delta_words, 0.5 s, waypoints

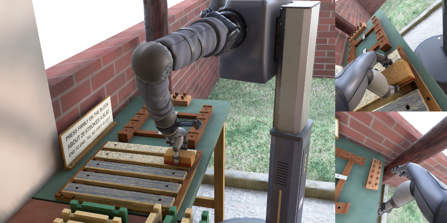R 111 406 1679, 0 100 0, -83 0 55, 96, tips 15 -12 123, 21 106 124, 4 106 125, -13 107 122, -28 104 102. L 7 649 1124, -1 100 0, -30 0 -96, 48, tips 13 -14 124, 24 -77 125, 7 -77 125, -10 -43 56, -22 -42 51. Base. Camera 691, -2 39 92, 100 5 0

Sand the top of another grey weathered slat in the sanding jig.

R left 1 L right 11 down 5 near 4 ccw 1 tipright 1 close 16t507455485i498522495m498522493r500501500l500500500 B500500501
